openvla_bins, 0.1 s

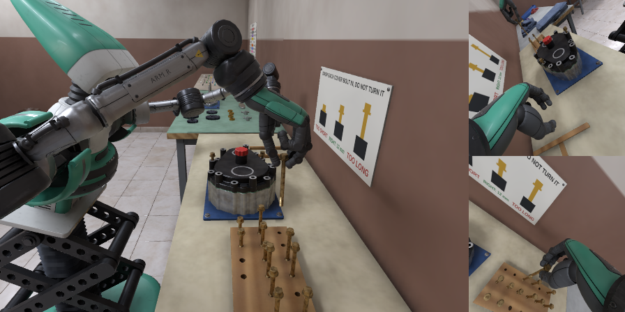R 86 6 510, 4 93 38, 100 -5 1, 7, tips 15 36 125, 23 57 125, 6 58 125, -10 40 66, -21 39 60. L 121 -89 1037, -2 92 40, -3 -40 92, 30, tips 15 -24 124, 24 -69 125, 6 -69 125, -10 -40 66, -21 -39 60. Base. Camera 429, 1 -92 -38

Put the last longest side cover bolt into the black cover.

123 120 145 128 128 128 14 128 128 128 128 128 128 128 128 128 128 128 128 128 128 128 128 128 128 128 128 128 79 128 128 128 128 128 128 128 128 128 128 128 128 128 128 128 128 128 128
